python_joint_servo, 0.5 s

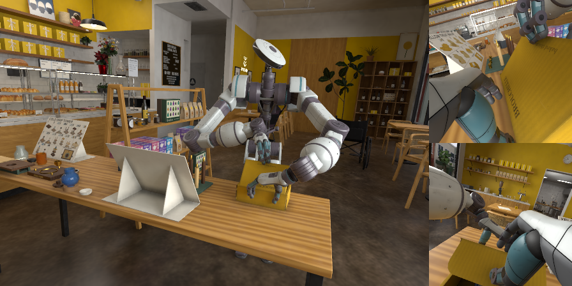R joints 62 31 -64 130 -6 -84 87, 631 46 191, 41 31 -86, 91 -17 38, 45, tips 22 25 153, 30 90 154, 6 90 154. L joints 89 23 -76 53 121 -79 -70, 770 45 60, -33 -15 -93, 6 98 -18, 80, tips 21 -7 153, 30 -108 154, 5 -108 154. Torso joints 474. Base. Camera 1881 58 530, -95 -22 -21, -23 97 4
right.servo_j([1.086, 0.548, -1.122, 2.262, -0.105, -1.469, 1.511])
right.gripper.move(0.045)
right.move_thumb(0.022, 0.025, 0.153)
right.move_index(0.030, 0.090, 0.154)
right.move_middle(0.006, 0.090, 0.154)
left.servo_j([1.547, 0.402, -1.321, 0.919, 2.110, -1.377, -1.230])
left.gripper.move(0.080)
left.move_thumb(0.021, -0.007, 0.153)
left.move_index(0.030, -0.108, 0.154)
left.move_middle(0.005, -0.108, 0.154)
torso.move(0.474)
base.move(0.000, 0.000, 0.000)

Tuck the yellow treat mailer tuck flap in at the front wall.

right.servo_j([1.021, 0.568, -1.202, 2.212, -0.346, -1.359, 1.574])
right.gripper.move(0.044)
right.move_thumb(0.021, 0.026, 0.154)
right.move_index(0.030, 0.090, 0.155)
left.servo_j([1.545, 0.399, -1.322, 0.913, 2.110, -1.379, -1.233])
